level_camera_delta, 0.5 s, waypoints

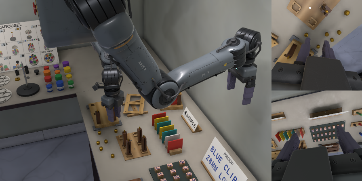R 352 667 1006, 0 100 0, 29 0 -96, 94. L -121 904 1199, 0 100 0, -67 0 -74, 32. Base. Camera 1035, -1 54 84, 100 3 0

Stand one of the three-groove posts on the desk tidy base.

R500500500 L545510447500560500500 B500500500
